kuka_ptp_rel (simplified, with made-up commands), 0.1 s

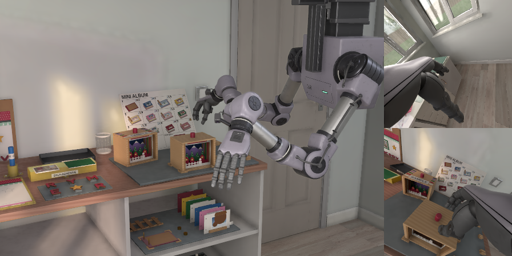R joints -4 37 129 -4 -102 87, 417 -475 244, 28 -2 -96, 28 -95 11, 47, tips 15 17 124, 23 78 125, 5 79 125, -11 40 64, -27 38 57. L joints 32 10 99 -22 -99 47, 574 421 291, 15 3 -99, -52 -85 -10, 96, tips 15 12 123, 26 -105 124, 5 -106 125, -16 -106 122, -40 -102 103. Torso joints 697. Base. Camera 937 1596 747, -22 -94 -25, -97 23 0

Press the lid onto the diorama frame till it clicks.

R: PTP_REL {A1 0.12, A2 -0.18, A3 0.11, A4 -0.13, A5 -0.19, A6 -0.18}
R: GRIP(49.7)
